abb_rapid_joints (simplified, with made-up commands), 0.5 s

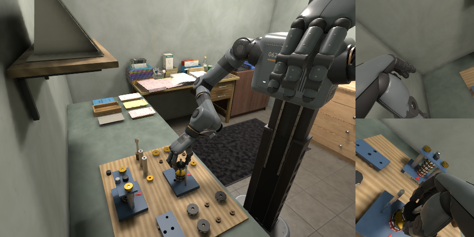R joints 9 46 -48 116 0 -71 74, 497 -182 109, 1 1 -100, 98 -22 1, 38, tips 17 18 124, 26 73 124, 6 73 125, -14 43 56. L joints 154 73 -131 112 107 -57 56, 579 181 586, 0 0 -100, -100 -1 0, 96, tips 17 13 122, 29 -106 123, 6 -107 125, -18 -107 121. Torso joints 827. Base. Camera 917 281 674, -57 -66 -48, -76 65 1
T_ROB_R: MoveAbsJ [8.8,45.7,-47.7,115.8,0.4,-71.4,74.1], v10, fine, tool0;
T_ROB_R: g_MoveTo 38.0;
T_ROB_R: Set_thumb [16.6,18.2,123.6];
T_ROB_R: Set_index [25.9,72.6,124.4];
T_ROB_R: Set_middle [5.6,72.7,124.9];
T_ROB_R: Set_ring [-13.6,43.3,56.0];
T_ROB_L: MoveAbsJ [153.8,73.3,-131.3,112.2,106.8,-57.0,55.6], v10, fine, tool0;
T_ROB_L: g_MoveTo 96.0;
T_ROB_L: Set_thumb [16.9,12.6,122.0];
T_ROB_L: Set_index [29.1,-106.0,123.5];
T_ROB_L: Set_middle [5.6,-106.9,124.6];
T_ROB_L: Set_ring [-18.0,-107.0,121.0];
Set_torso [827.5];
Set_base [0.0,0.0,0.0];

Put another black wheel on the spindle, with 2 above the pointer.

T_ROB_R: MoveAbsJ [8.5,44.2,-50.2,110.1,-2.7,-66.6,76.4], v80, fine, tool0;
T_ROB_R: g_MoveTo 23.2;
T_ROB_R: Set_thumb [17.6,31.4,121.5];
T_ROB_R: Set_index [25.9,66.7,123.4];
T_ROB_R: Set_middle [5.6,64.9,122.9];
T_ROB_R: Set_ring [-13.4,43.4,56.1];
T_ROB_L: MoveAbsJ [153.8,73.3,-131.3,112.3,106.7,-57.0,55.6], v10, fine, tool0;
